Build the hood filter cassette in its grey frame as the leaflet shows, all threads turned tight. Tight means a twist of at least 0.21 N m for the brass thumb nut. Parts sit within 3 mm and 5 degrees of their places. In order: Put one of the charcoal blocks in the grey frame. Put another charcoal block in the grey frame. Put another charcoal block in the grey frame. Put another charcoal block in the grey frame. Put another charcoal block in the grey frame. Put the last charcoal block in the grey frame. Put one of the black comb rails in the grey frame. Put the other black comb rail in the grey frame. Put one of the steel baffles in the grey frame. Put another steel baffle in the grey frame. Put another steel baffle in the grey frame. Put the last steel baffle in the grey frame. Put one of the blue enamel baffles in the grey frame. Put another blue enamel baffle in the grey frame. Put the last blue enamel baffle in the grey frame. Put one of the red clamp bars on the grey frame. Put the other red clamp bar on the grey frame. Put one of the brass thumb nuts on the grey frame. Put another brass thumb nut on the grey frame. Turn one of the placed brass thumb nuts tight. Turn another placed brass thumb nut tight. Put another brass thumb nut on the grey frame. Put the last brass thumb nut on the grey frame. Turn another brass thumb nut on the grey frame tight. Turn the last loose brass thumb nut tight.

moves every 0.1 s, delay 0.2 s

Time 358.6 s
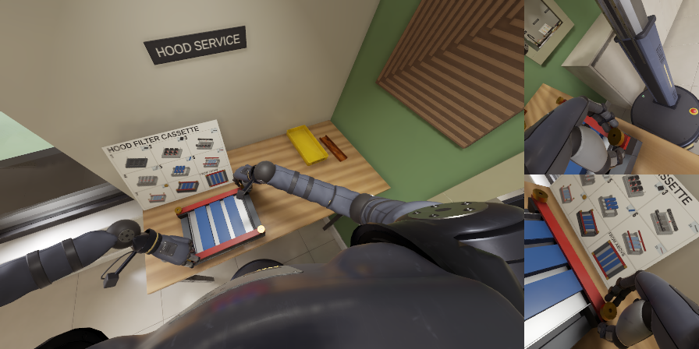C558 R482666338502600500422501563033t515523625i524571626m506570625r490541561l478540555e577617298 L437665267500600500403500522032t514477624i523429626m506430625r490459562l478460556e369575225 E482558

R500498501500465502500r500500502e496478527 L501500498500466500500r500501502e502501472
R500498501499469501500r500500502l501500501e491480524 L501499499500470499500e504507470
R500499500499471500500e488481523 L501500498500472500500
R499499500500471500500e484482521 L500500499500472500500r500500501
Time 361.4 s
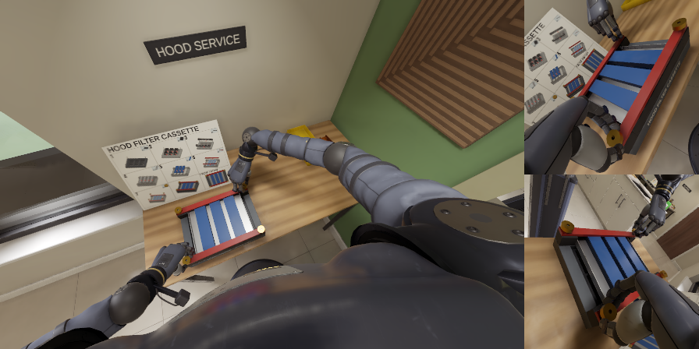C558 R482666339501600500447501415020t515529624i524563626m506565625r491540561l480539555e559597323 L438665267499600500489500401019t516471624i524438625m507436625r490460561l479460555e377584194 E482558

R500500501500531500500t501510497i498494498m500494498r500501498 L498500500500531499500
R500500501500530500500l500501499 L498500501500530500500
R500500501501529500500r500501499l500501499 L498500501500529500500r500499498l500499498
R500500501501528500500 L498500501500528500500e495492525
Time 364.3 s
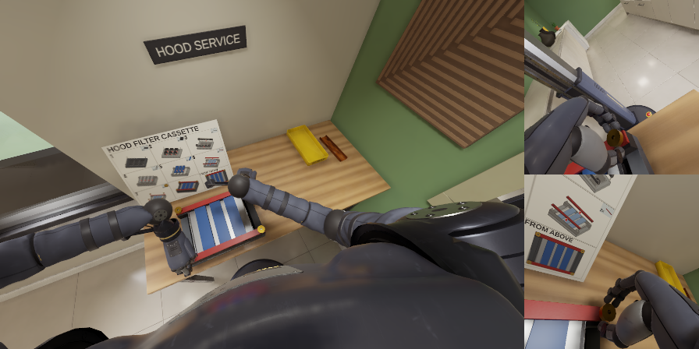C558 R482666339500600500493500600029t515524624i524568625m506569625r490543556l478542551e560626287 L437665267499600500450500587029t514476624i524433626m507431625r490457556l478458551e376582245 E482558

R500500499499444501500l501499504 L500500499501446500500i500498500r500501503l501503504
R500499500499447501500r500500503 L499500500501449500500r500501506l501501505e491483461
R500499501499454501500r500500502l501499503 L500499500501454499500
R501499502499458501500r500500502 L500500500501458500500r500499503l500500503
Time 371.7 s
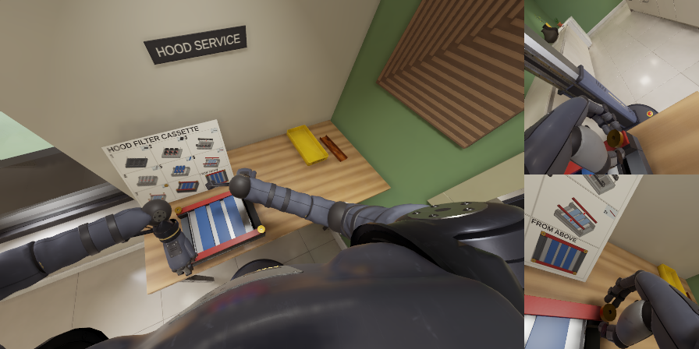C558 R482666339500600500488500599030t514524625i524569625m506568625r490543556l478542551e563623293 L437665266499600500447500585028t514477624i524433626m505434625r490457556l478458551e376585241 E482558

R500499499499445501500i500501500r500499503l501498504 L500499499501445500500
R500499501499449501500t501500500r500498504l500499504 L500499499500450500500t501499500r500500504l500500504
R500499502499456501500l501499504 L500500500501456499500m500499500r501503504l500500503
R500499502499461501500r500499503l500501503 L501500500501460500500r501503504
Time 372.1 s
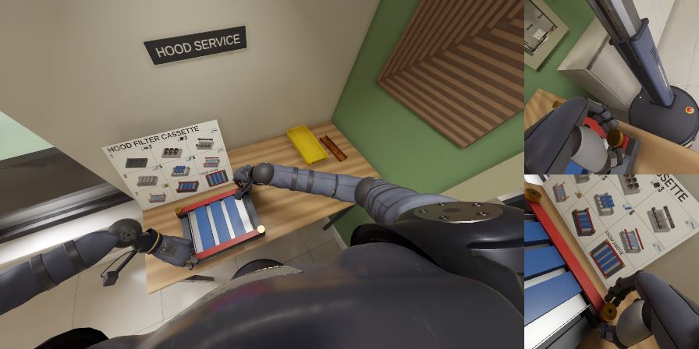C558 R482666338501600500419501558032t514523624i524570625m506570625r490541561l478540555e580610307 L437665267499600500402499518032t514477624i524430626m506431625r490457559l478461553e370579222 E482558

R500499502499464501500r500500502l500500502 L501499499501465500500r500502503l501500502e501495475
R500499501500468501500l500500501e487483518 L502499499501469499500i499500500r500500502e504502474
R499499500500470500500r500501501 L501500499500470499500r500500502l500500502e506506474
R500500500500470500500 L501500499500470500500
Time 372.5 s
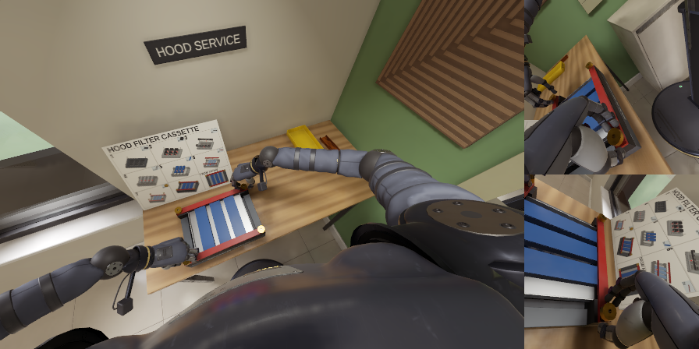C558 R482666339501600500400501500032t515523624i524570625m506570625r490540565l478539559e579597319 L437665266499600500409499458032t515476624i524430626m506430625r490460564l478460556e369574209 E482558

R499499500499469500500 L501500499500470500500l500500502
R499499501500469500500 L501500500500469500500
R499500501500468500500 L500500501500468501500l501501501
R500501500500461500500 L500500501500461501500
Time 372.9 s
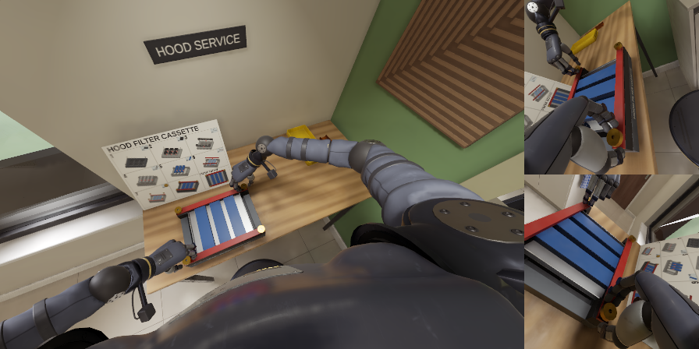C558 R482665339501600500410500456032t515523624i524570625m506570625r490540566l478539560e572594323 L438665266500600499437500422032t515476624i523429626m506430625r490460566l478460558e372577199 E482558

R500500500500452500500e452491509 L500500500500452501500e539541463
R500500499500447500500 L500500500501446501500
R499499500501445500500 L500500499501444501500
R500500499501444499500e444486499 L501501499500445500500e577555479
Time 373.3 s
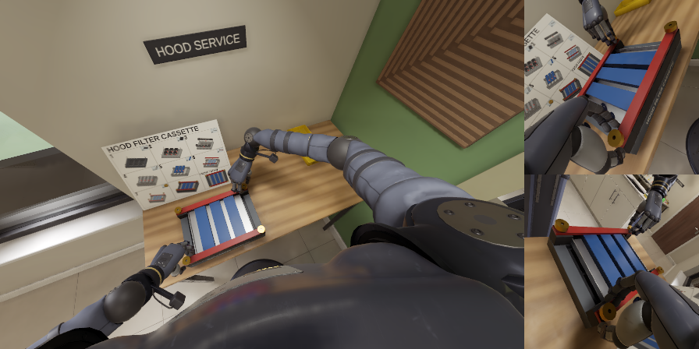C558 R482666339500600500451500413032t515523624i524570625m506570625r490540566l478539560e555593326 L438665266500600499492499400032t515476624i523429626m506430625r490460566l479461559e383589186 E482558

R500500500501445499500t500502500i500499500m500499500 L502501500499445500500t500499500i500502500m500501500
R500500502501453499500t500505500i500496500m500495500 L502500500499453501500t500496500i500506500m500505500
R501500501500465499500t500505500 L503500500499465501500e555527509
R501500500500479499500t500505500i500496500m500495500 L503501501499480500500t500496500i500506500m500505500
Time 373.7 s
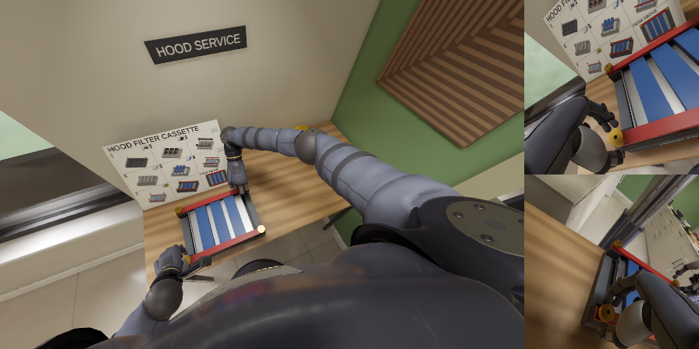C558 R482665339499600500531500405032t515523624i524570625m506570625r490540566l478539560e533588326 L437665267501600501569500427031t515476624i523430626m506430625r490460566l479461559e416612176 E482558

Rt499500500i500496500m500495500 L502501501500493500500t500497500i500506499m500505500
R499501500501507500500i500496500m500495500 L501500500500507500500t500497500i500501499m500505500
R500500500501521500500i500496500m501500500e510500504 L501500500500520500500t500501500m500505500
R500500501500535500500t500505499i499499500m500498499 L501500501500534500500t500497499i500504499m500501499
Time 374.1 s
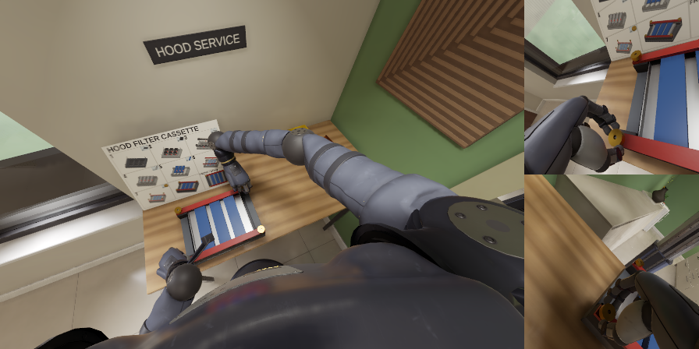C558 R482665338500600500562500421023t515527625i524565625m506565626r490540566l478539560e526586324 L437665266500600500589500455022t515473624i524435626m506436625r490460566l479461559e431619178 E482558

R500501501500547500500t502511498i499498499m500496498r500500498l501501498 L501500501500547500500t500493498i499508498m500501498r500499498l500499498e428463499
R500501501500553501500t501512497i499496498m499494497r500500497 L502500500500554499500t500492498i499507499r500500497l501500497
R500500501500555501500t501509498m500495498l501500497e555509504 L501500500499555499500i499507499m500503499l501500497
R501500500500555501500t501509498m500495498r500500497l500500497 L502500499499555499500t502492498r500500497l501500497
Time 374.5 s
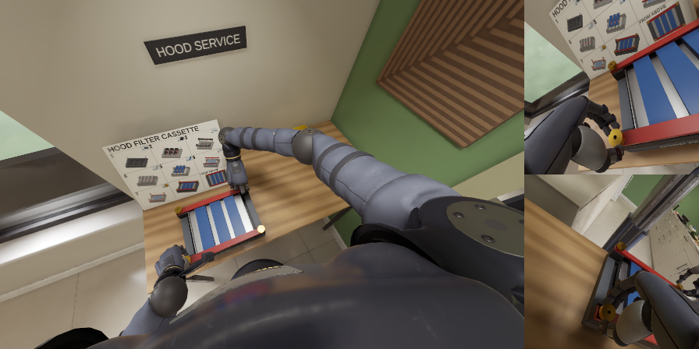C558 R482666339501600501527500404022t515528624i524564626m506565626r490540566l478539560e535588327 L437665267500600500566501425021t515472624i524435625m506438625r490460566l479461559e410609177 E482558

R501500500500555501500i498494499r500500497 L502500499500555499500t502491498i499508498m500504499r500500497
R501499500499548501500t501510497m500495498r500500497l500500498e548505493 L501500498500548499500t503490498l500500498
R501499500499539501500r500500497l500501498 L500500498500538499500m500505498r499500497l500500498
R501500500500534500500i499494498l500501498 L501500498500533499500i499509497l500500498
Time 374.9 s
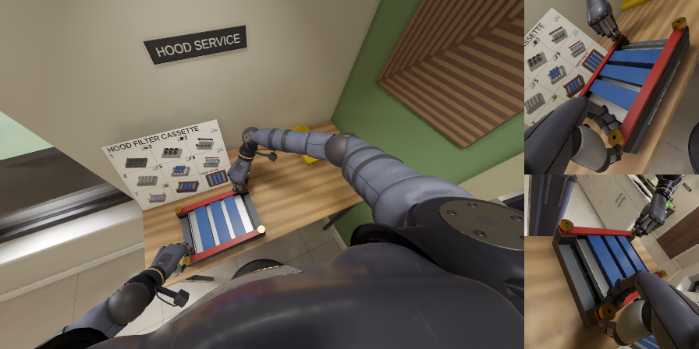C558 R482666339501600501438501421020t515529624i524565625m506564625r490540561l479540556e560592326 L438665266499600500478499403020t514471624i524436626m506437625r491460562l480461555e381587188 E482558

R501500500501532500500r500501497l500501498 L501500498500532499500r500499497l500499498
R500500499500531500500 L500500498499531500500
R500500499500530500500l500501498 L500500498499530500500
R501500499500530500500t500510497r499501499 L500500498499530500500t502492498r499499499l500499499
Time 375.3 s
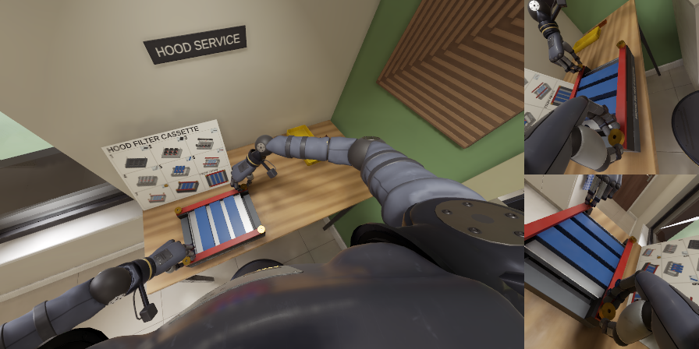C558 R482666339501600500406501465020t515530624i524565625m506564625r490541558l479541553e574592324 L437665266500600500431500428019t514470624i525435626m506437625r490460559l479460553e372577200 E482558

R500500499500531500500e513511488 L500501498499532500500
R500500499500533500500 L501500498499535500500e499506523
R500500499500535500500t501510498r500501499 L501500498499536499500r500499499l500499499
R499500499500540500500 L500500498499541499500
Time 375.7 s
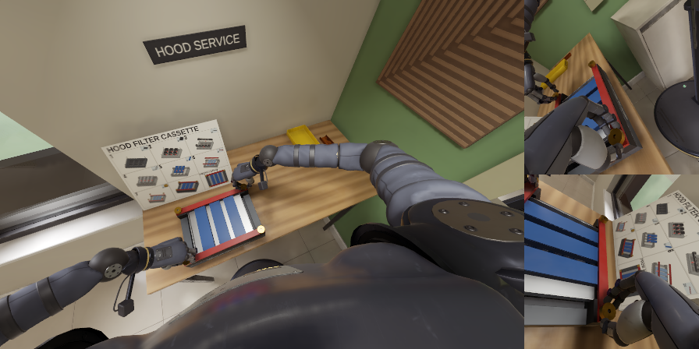C558 R482666338500600500401500510020t514530624i524565625m506564625r490542557l478542551e580594320 L437665267499600500406499466019t515470624i525434626m506437625r490459557l479459552e370576209 E482558

R499499499501549500500 L500500498499549500500
R500499500501554500500 L500500498499554501500r500498499
R499500500500556500500e466536470 L500500498499556500500
R499500500500556499500 L499500499499556500500
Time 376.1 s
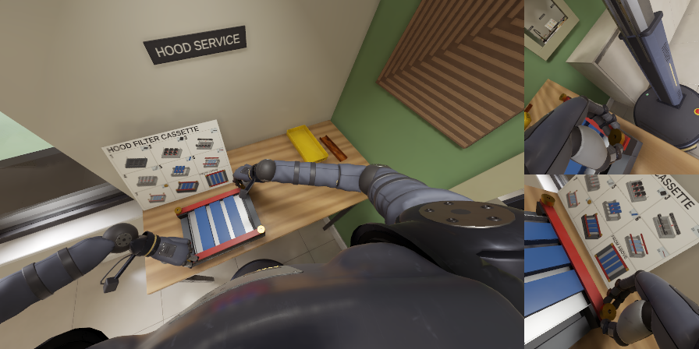C558 R482666338500600499425500566020t513530624i524564625m506564625r490542556l478542551e579608309 L437665267500600501404500527019t515470624i525435626m506437625r490458556l478458551e371582221 E482558

R499499500501556499500 L499500499500556501500e517511546
R499499500501549499500t503511497r500501500 L499499499500549501500
R499500500500538499500 L499499500499538501500t503489497i498507498m500503499e512501532
R499499499500524499500 L499500500499524501500
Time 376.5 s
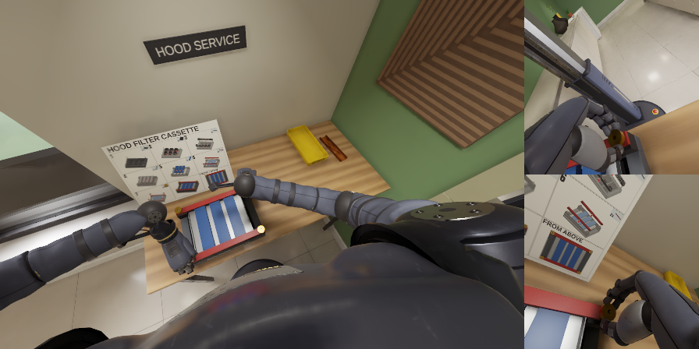C558 R482666338499600500499500600020t513529624i524564625m506564625r490542556l478542551e562621296 L437665266501600501456500590019t514472624i524437625m506438625r490457556l478458551e377588240 E482558

R500499499500510499500 L499500500500510501500
L499499500
L499499500500500500500
hold
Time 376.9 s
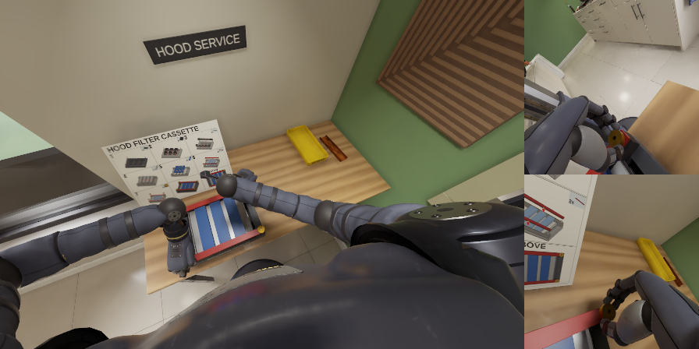C558 R482666338499600500537500593020t514529624i524564625m506564625r490543556l478542551e550624292 L438665266500600500493500600019t514472624i524437625m506438625r490457556l478458551e381589249 E482558

hold
L500500500500500500500
hold
hold
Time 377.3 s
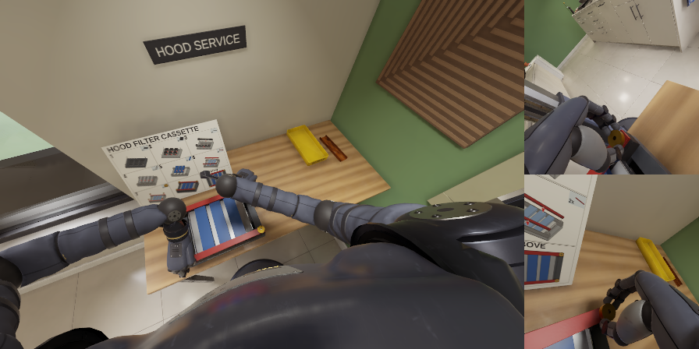C558 R482666338499600500537500593020t514529624i524564625m506564625r490543556l478542551e550624292 L437665266501600500494500600020t514472624i524437625m506438625r490457556l478458551e381589250 E482558

hold
Rt501507498i499497499m500497499 Lt502493499i499504499m500502499
R500499500500498500500t500501500i500499500m500499500 L500500500501496501500t500499500i500501500m500501500
R500499500500488500500t500499500i500501500m500501500 L499500500501486501500t500501500i500499500m500499500
R500500500500476500500t500498500i500503500m500503500 L499500501500475500500t500502500i500497500m500497500
R500500500500462500500t500497500i500504500m500504500 L500500501500461500500t501503500i500496500m500496500
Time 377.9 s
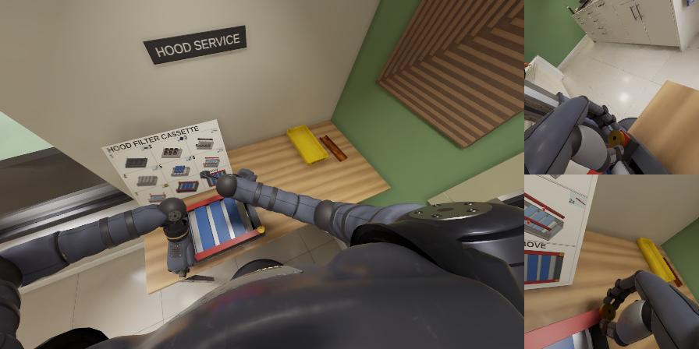C558 R482666338500600500536500593021t514529624i524564625m506564625r490543556l478542551e551624292 L438665266500600500493500600020t514473624i524436626m505438625r490457556l478458551e381589249 E482558

R500500500500450500500t500497500m500504500e549482521 L501500500500450500500t501504500i500496500m500496500
R501500500500445500500t500497500i500502500 L501500500501445500500i500497500
R501500499500445500500i500501500m500502500r500499502l500499501 L501500500501444500500t500501500i500498500m500497500r500501502l500501501
R500500499500445501500i499501500r500498506l500499503e535464532 L500500500500444500500r500502506l501502505
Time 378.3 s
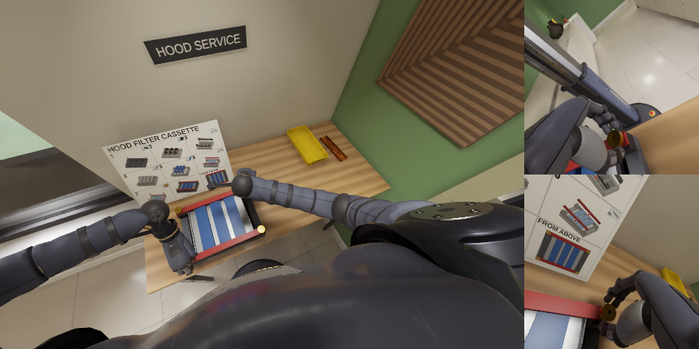C558 R482666339500600500483500598028t514525624i525568625m506568625r490543556l478542551e566620298 L437665266500600500443500582028t515476624i524432626m505434625r490457556l478458551e376587238 E482558

R500499500499445501500r500499504l500499503 L500499501500445500500i500499500m501498500r500502504l500502504e489479460
R501499501499452501500r500497504l501498506 L500499501501451499500r500503504l501502504
R501499502499460501500i500501500r500498504l501499504 L500499501501458499500r500502504l500501505
R500500501499463500500l500500503 L501500500501462500500
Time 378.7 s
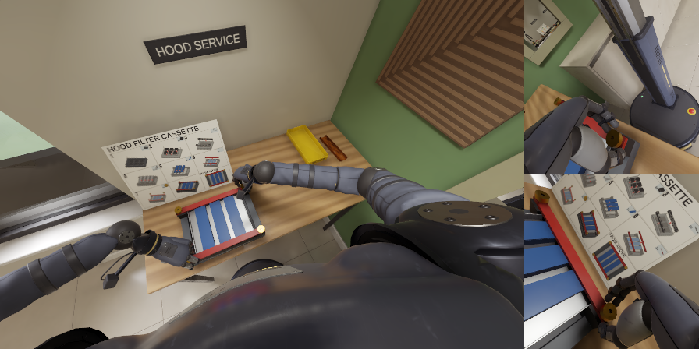C558 R482666338501600500415501553032t514523624i524569625m506570625r490541561l478541554e580605312 L437665266499600499401499513032t515477624i524430626m506431625r490459560l478460554e370580220 E482558

R500499501500466500500l500500502 L501499500501466500500e501496475
R500499501500469501500r500500502 L501499500501468500500r500500502e505503473
R500499500499469501500 L501500499500469500500e507506473
R499499500499469500500r500501501 L501499500500469499500r500499501
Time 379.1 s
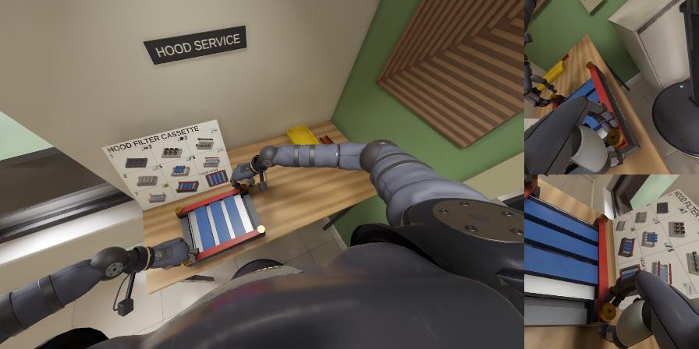C558 R482666339501600500400501505032t514523624i524570625m506570625r490539564l478540558e579592322 L437666266499600499408499462032t515477624i524430626m506430625r490461564l478461559e370575208 E482558

R499500500500468500500 L501500500500469500500r500499501
R499500500500467500500 L501500501501468500500
R500500500500466500500 L501500501501466500500
R500500500500458500500e460496508 L501500500500458501500e534534462
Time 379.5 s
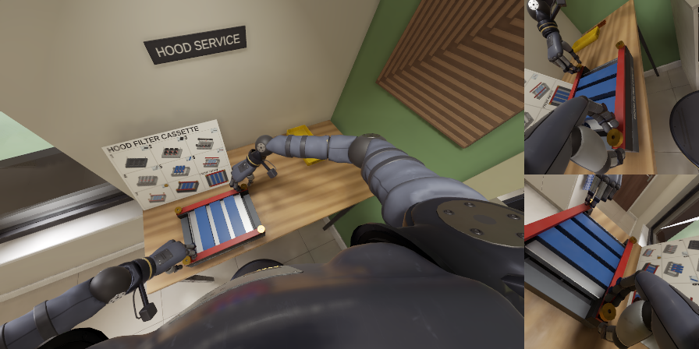C558 R482666339500600500411500454032t514523624i524570625m506570625r490540566l478539559e571591325 L438665266500600499439499421032t515477624i524430626m506430625r490460565l478461559e373579197 E482558

R500500500500450500500 L500500500500449501500
R499499500500446500500 L499500500500445501500
R499500500501445499500 L500500500500445501500
R500500500501444499500e445487497 L501501499500445501500e589552482
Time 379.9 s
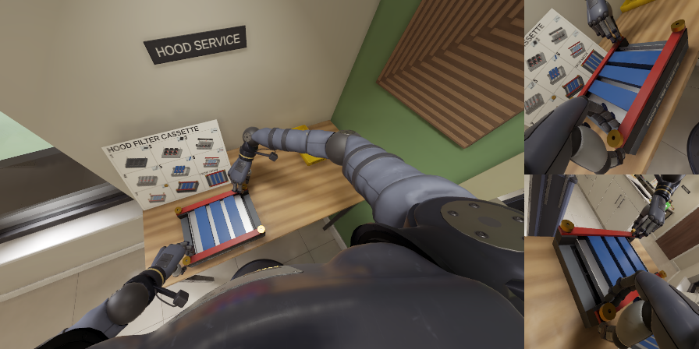C558 R482666339500600500456500410032t514523624i524570625m506570625r490540566l478539559e554590328 L438665266501600500498500400032t515477624i524430626m506430625r490460566l478461559e388593182 E482558

R501500501501446499500t501505500i500496500m500496500 L502501500499447501500t500495500i500505500m500504500
R501500502501457499500m500495500e467490495 L503500501499456500500i500506500m500505500
R500500501500469499500t500505500i500495500m500495500 L503500501500469500500t500495500i500506500m500505500
R500501500500483500500t500504500i500495500m500495500 L502500501500483500500t500495500i500506500m500505500
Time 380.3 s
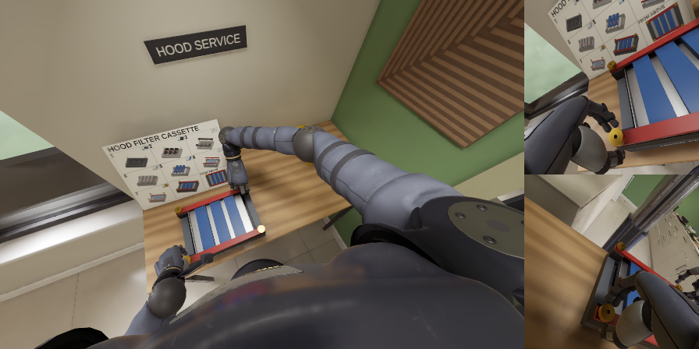C558 R482665339500600500536500407031t515524624i524570625m506569625r490540566l478539559e531586327 L437665266500600500572500431030t515476624i524431626m506431625r490460566l478461559e425614173 E482558

R500501500501497500500t500499500i500495500m500497500 L501500501499496500500t500498500i500501499m500505500
R500500500501511500500i500495500m500500499 L501500500499511500500t501501500m500502500e482496498
R500500500500524500500t500505499i499499500m500497499 L501501500500525500500t501495499i499504499m500501499
R500501501500539500500t501510498i499497499m500495498r500500498l501500498 L501501501500539500500t501491498i499508499m500503498r500500497l501499498
